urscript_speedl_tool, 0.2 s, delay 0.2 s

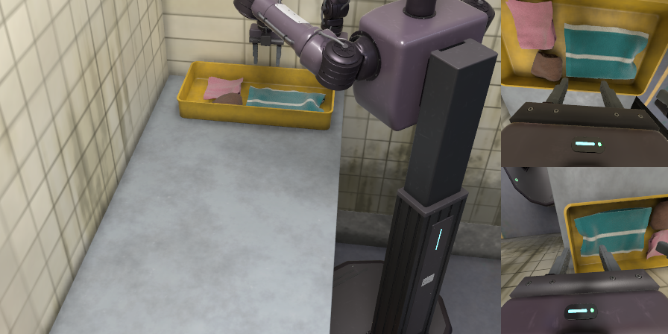R 241 1066 1805, -8 100 1, -99 -8 15, 56. L 54 1065 1841, 0 100 0, 99 0 -15, 62. Base. Camera 1266, 0 64 77, 100 0 0

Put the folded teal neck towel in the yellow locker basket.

speedl(in_tool([-0.008, 0.020, 0.035, 0.03, 0.00, 0.00]), a=5) # right
rq_move(135) # right
speedl(in_tool([0.010, -0.010, 0.038, 0.00, 0.00, 0.00]), a=5) # left
rq_move(118) # left
set_base([0.000, 0.000, 0.00])
